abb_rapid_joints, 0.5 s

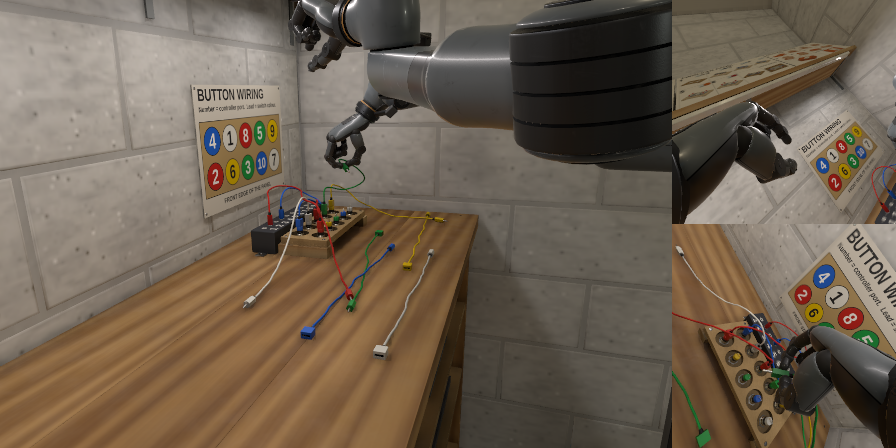R joints 54 70 -59 103 66 -48 14, 658 -244 1043, 8 -11 -99, 84 54 1, 0, tips 16 34 107, 25 56 109, 6 45 64, -14 43 56. L joints 16 78 -20 138 -4 -25 82, 542 121 1289, 70 -42 -58, -49 30 -82, 12, tips 16 -27 124, 25 -66 125, 6 -44 75, -13 -40 67. Torso joints 744. Base. Camera 152 840 1226, 42 -87 -27, -90 -43 -2
T_ROB_R: MoveAbsJ [53.7,70.3,-58.7,102.5,65.8,-48.2,14.3], vmax, fine, tool0;
T_ROB_R: g_MoveTo 0.0;
T_ROB_R: Set_thumb [16.3,34.2,107.4];
T_ROB_R: Set_index [24.7,55.7,108.9];
T_ROB_R: Set_middle [5.6,44.8,63.8];
T_ROB_R: Set_ring [-13.6,42.7,56.2];
T_ROB_L: MoveAbsJ [15.5,78.4,-19.5,137.5,-4.3,-24.5,82.1], vmax, fine, tool0;
T_ROB_L: g_MoveTo 12.0;
T_ROB_L: Set_thumb [16.4,-26.6,123.8];
T_ROB_L: Set_index [25.3,-66.3,124.7];
T_ROB_L: Set_middle [5.6,-43.8,74.9];
T_ROB_L: Set_ring [-13.1,-40.4,66.8];
Set_torso [743.5];
Set_base [0.0,0.0,0.0];

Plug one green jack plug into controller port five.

T_ROB_R: MoveAbsJ [61.5,44.6,-66.4,73.1,30.9,-52.4,33.0], vmax, fine, tool0;
T_ROB_R: g_MoveTo 0.3;
T_ROB_R: Set_thumb [19.5,47.6,100.9];
T_ROB_R: Set_index [23.8,43.5,101.3];
T_ROB_R: Set_middle [5.6,44.9,63.7];
T_ROB_R: Set_ring [-13.4,42.4,56.5];
T_ROB_L: MoveAbsJ [15.5,78.4,-19.5,137.6,-4.3,-24.6,82.1], vmax, fine, tool0;
T_ROB_L: g_MoveTo 12.1;
T_ROB_L: Set_index [25.5,-66.3,124.7];
T_ROB_L: Set_middle [5.6,-43.7,75.5];
T_ROB_L: Set_ring [-13.2,-40.6,66.9];
